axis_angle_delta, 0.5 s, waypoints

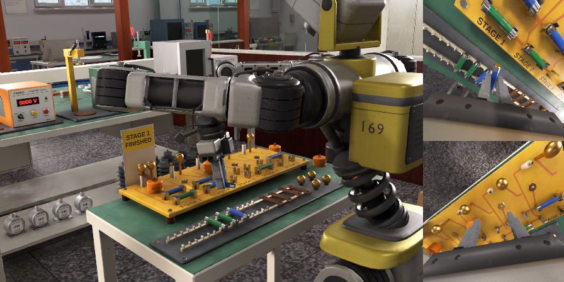R 529 -109 120, 0 0 -100, -34 -94 0, 58. L 321 108 81, -16 -7 -98, 46 -89 -1, 13. Base. Camera -460 820 483, 73 -63 -27, -66 -75 -3

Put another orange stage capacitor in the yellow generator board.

right position: 2.0 -13.1 0.1; rotation: -0.01 0.01 1.00 39.6
left position: 5.7 -11.3 0.9; rotation: -0.01 -0.02 1.00 26.3; gripper: 0.0
base: 0.0 0.0 0.0
